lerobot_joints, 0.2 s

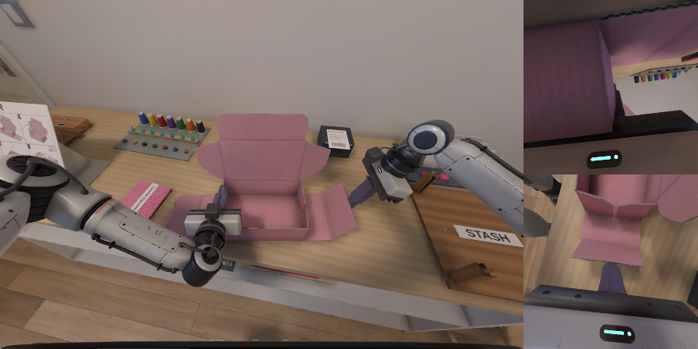R joints 41 52 -40 101 78 -92 126, 451 -254 60, 1 29 -96, 100 -1 0, 0. L joints 74 25 -129 117 -12 -95 125, 504 118 59, 94 1 -33, -1 100 0, 2. Torso joints 373. Base. Head 0 49. Camera 147 0 539, 66 0 -75, 0 -100 0
{"right_j1.pos": 40.9, "right_j2.pos": 52.0, "right_j3.pos": -40.3, "right_j4.pos": 100.9, "right_j5.pos": 77.6, "right_j6.pos": -91.7, "right_j7.pos": 125.9, "right_grip.pos": 0, "left_j1.pos": 74.4, "left_j2.pos": 25.4, "left_j3.pos": -129.2, "left_j4.pos": 117.0, "left_j5.pos": -12.4, "left_j6.pos": -95.0, "left_j7.pos": 125.3, "left_grip.pos": 2, "t1.pos": 372.7, "forward.pos": 0.0, "left.pos": 0.0, "turn_left.pos": 0.0, "pan.pos": 0.0, "tilt.pos": 48.7}

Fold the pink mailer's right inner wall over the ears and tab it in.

{"right_j1.pos": 33.8, "right_j2.pos": 53.4, "right_j3.pos": -36.4, "right_j4.pos": 99.9, "right_j5.pos": 82.3, "right_j6.pos": -82.6, "right_j7.pos": 120.7, "right_grip.pos": 0, "left_j1.pos": 73.1, "left_j2.pos": 24.6, "left_j3.pos": -130.1, "left_j4.pos": 115.1, "left_j5.pos": -14.7, "left_j6.pos": -95.9, "left_j7.pos": 126.5, "left_grip.pos": 0, "t1.pos": 372.2, "forward.pos": 0.0, "left.pos": 0.0, "turn_left.pos": 0.0, "pan.pos": -0.1, "tilt.pos": 48.7}
